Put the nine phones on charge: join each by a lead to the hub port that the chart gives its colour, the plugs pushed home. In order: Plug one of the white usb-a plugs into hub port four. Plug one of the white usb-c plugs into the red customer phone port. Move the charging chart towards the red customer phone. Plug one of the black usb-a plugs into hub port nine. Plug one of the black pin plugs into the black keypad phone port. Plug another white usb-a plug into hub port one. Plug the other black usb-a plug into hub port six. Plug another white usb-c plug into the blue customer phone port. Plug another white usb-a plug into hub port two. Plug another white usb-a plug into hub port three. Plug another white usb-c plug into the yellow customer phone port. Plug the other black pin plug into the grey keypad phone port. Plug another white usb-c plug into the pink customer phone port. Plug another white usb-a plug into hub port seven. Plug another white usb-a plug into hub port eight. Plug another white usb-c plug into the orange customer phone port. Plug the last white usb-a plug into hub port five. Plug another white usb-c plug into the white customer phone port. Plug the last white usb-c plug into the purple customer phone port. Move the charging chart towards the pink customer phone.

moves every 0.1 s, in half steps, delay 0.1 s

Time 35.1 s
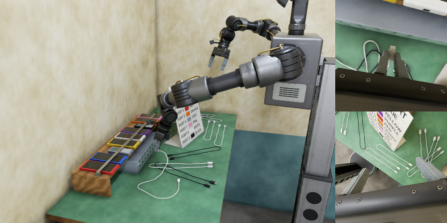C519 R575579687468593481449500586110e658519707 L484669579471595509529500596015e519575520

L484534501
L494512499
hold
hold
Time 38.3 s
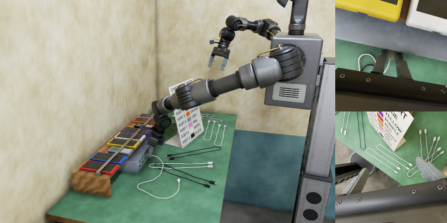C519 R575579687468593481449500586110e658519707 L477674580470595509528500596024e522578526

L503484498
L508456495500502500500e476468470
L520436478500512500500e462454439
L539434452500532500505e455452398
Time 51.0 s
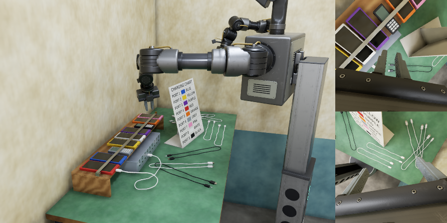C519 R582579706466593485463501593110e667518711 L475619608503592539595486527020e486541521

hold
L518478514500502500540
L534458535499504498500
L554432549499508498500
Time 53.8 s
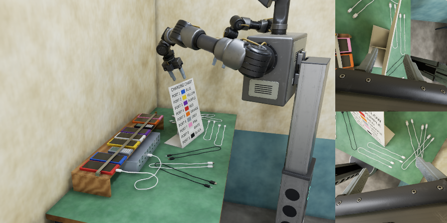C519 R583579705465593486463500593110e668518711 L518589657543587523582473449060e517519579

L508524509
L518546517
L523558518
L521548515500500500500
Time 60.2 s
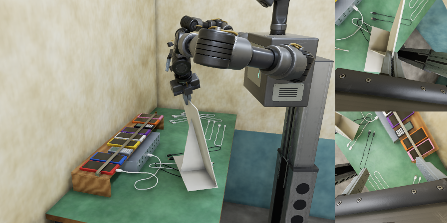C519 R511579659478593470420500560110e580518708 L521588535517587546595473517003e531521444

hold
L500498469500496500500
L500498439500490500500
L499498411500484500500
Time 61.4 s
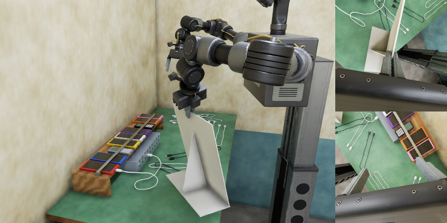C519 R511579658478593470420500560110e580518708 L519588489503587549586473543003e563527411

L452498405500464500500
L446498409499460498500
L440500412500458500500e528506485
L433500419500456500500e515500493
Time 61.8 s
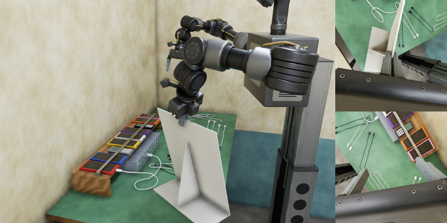C519 R511578658478593470420500560110e580518708 L509588470491587548572472564003e571529406

L422498428500456500500e497498502
L408496447500454500500e473494514
L394498467500454500500e457492522
L389498489500458500500e440488535
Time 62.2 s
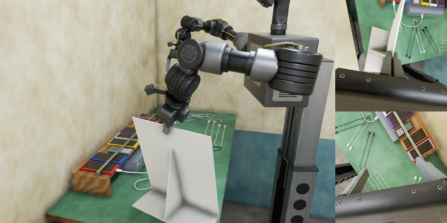C519 R511578658478593470420500560110e580518708 L493588456476587543548472583003e567528408

L389498503500466500500
L392496516498476501500
L394496523498484501500
L398498529
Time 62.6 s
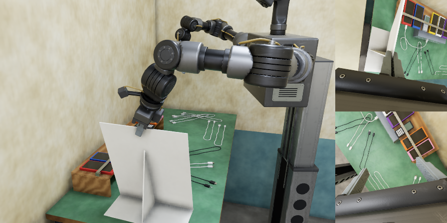C519 R511579658478593470420500560110e580518708 L471588456468587536529473592003e552526418

L402500533
L421506528
L444514523
L469522515
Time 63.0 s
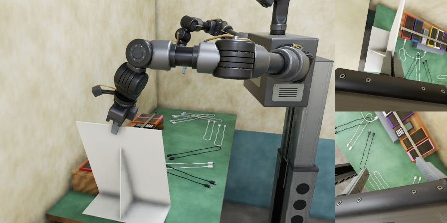C519 R511579658478593470420500560110e580518708 L453589460467587536527473592003e538526432

L488528507
L498530501
L502530499e499514498
L501530502e501512494
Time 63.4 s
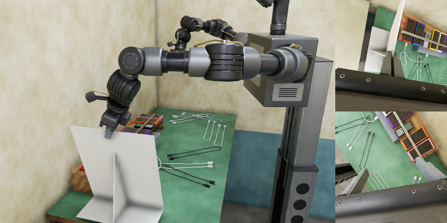C519 R511578658478593470420500560110e580518708 L450595461466587535527473592003e536530434

L501528502e499514498
L501518502e498506501
Le498504501
L501498502
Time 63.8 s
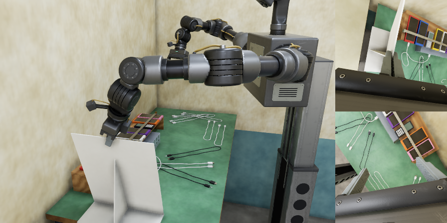C519 R511579658478593470420500560110e580518708 L450600461466587535527473592003e536531433

hold
L500498500502500499500
hold
hold
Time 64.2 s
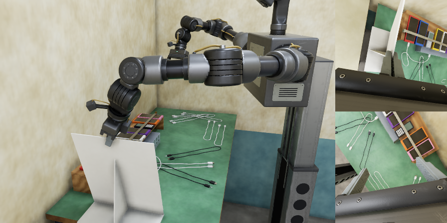C519 R511579658478593470420500560110e580518708 L450600461467587536527473592003e536531434

L501500502500500500532
hold
hold
hold
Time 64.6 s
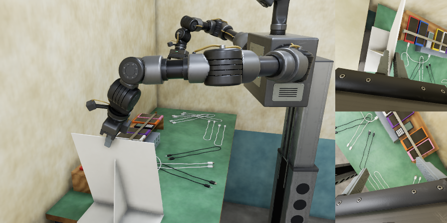C519 R511579658478593470420500560110e580518708 L450600462466587535527473592027e536531434

hold
hold
L507490496
L514470489
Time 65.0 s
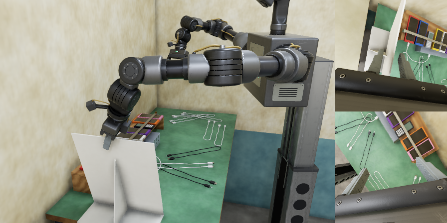C519 R511579658478593470420500560110e580518708 L450600461467587536527473592035e536531433

L521450480
L525438475
L525438475
L521448480
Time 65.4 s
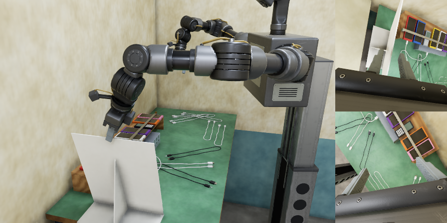C519 R511578658478593470420500560110e580518708 L455588457466587535527473592035e541525429

L513466487
hold
hold
L500500500
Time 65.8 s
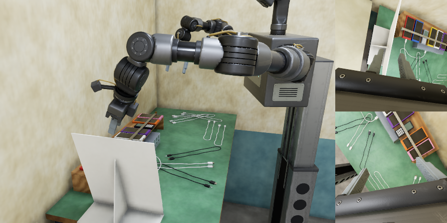C519 R511579658478593470420500560110e580518708 L457584455467587536527473592035e542523428

hold
hold
hold
hold
hold
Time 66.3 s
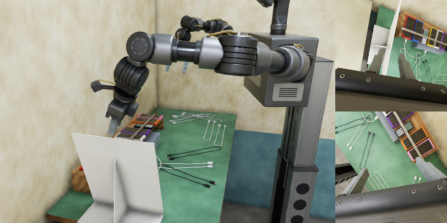C519 R511579658478593470420500560110e580518708 L457584455467587536527473592035e542523428

hold
R499524479500504500460 L503500501
R496550455502510499460
R494576430502514499460
R491588418502516499460
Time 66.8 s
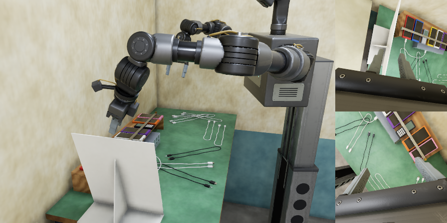C519 R510588650477593472424500564092e575520706 L457584455467587535527473592035e543523428

R492596411502518499460
R491598409502518499460e418520459
R493598410502518499467
R493598410500520500500
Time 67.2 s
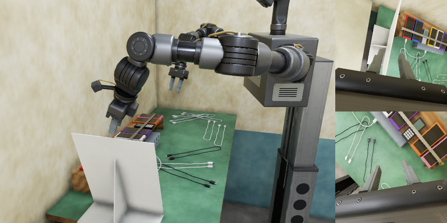C519 R509608632475594477432500574034e558525698 L457584455467587535527473592035e543523428

R493598410500520500500
R491600409502518499500
R491600409502518499500e412556409
R492600408502518499500 Le503494498
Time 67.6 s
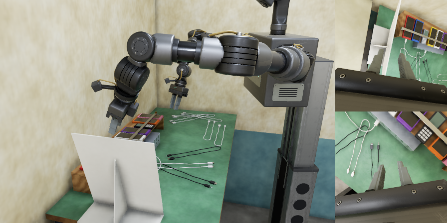C519 R507628614473594481443500582030e540536681 L457584455467587535527473592035e543523428

R493598410502518499500
R493598410502518499500
R493600410500520500500
R491600414500520500500
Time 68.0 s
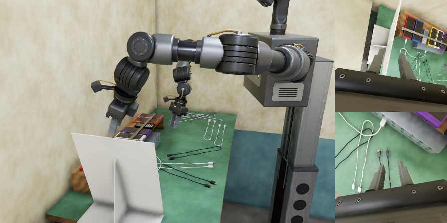C519 R506648595472595486454500589030e528552660 L457584455467587536527473592035e543522428

R494600426500516500500e481584406
R495598442502512499500e492574423
R497586469e503562451
R498568489e510550478
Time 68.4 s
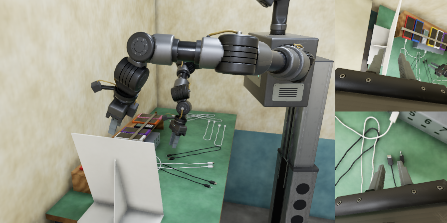C519 R505668583472595489462500593030e526568644 L457584455467587536527473592035e543522428

R499540503e507528493 L501498502
hold
hold
hold
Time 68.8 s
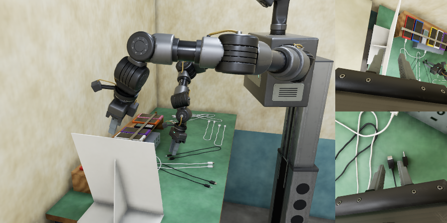C519 R505673583472595489462500593030e527571643 L457584455467587535527473592035e543522428

hold
R499514498499504498500
R501530497500508496500
R502538496
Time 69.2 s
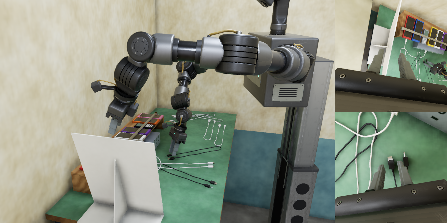C519 R505676583473596489465500594030e527573642 L457584455467587536527473592035e543522428

R501532497
R500518500
hold
hold
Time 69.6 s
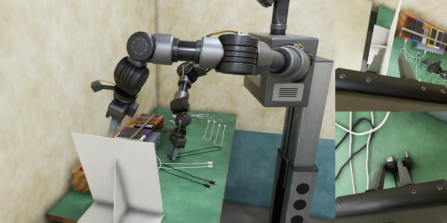C519 R505680582473596490465500594030e528576640 L457584455467587536527473592035e543522428

R500500500500500500470
hold
hold
hold
R501494502
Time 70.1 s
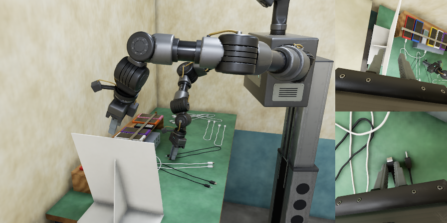C519 R505680582473596490465500594015e528577640 L457584455467587536527473592035e543522428

R501468502
R498440501499500503500e486458511
R499428498e484448512
R500434500499500503500e487454510
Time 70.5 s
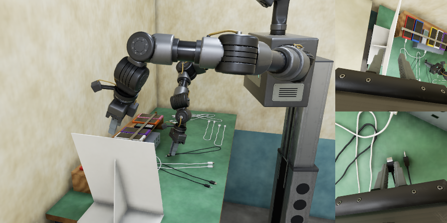C519 R505671582472595489465500594015e526570643 L457584455467587536527473592035e543523428

R500458500
hold
hold
hold
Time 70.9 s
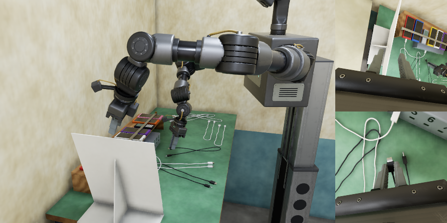C519 R505665582471595489466500594015e525566643 L457584455467587536527473592035e543522428

R497496533501514502500
R493488568501532502500
R490482605500548500500e517484569
R488482625500556500500e523480578
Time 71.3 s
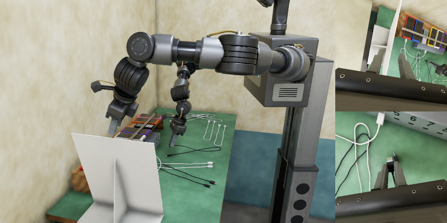C519 R504663594469595495484500599015e527565651 L457584455467587536527473592035e543522428

R485484634500560500500e528482579
R482494629500556500500e530488571
R475522600501542502500e525506548
R472550565501526502500e523536521
